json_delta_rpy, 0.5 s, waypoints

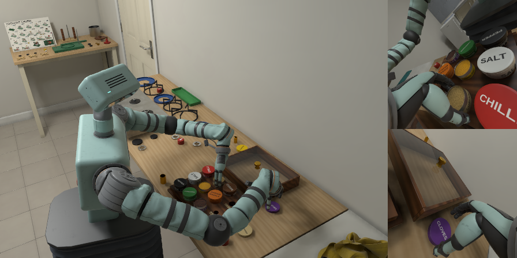R 631 -127 39, 0 0 -100, 79 61 0, 71, tips 12 -2 105, 20 81 105, 5 81 105. L 462 49 49, 0 0 -100, 38 93 -1, 62, tips 13 -2 105, 20 -77 105, 6 -76 105. Base. Camera 117 -1016 969, 19 84 -51, 97 -25 -4

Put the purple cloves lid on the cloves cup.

{"right": {"position": {"x": 0.1, "y": 0.0, "z": -27.1}, "grip": 0.56, "thumb": {"thumb_x": 0.1, "thumb_y": 13.3, "thumb_z": 0.1}, "index": {"index_x": 0.0, "index_y": -14.4, "index_z": 0.1}, "middle": {"middle_x": 0.0, "middle_y": -12.7, "middle_z": 0.0}}, "left": {"position": {"x": 38.5, "y": 48.0, "z": 36.8}, "rotation": {"roll": 0.2, "pitch": -0.1, "yaw": 17.7}, "grip": 0.87, "thumb": {"thumb_x": 0.0, "thumb_y": 3.9, "thumb_z": 0.0}, "index": {"index_x": 0.0, "index_y": -4.0, "index_z": 0.0}, "middle": {"middle_x": -1.0, "middle_y": -4.0, "middle_z": 0.0}}, "base": {"forward": 0.0, "left": 0.1, "turn_left": 0.0}}
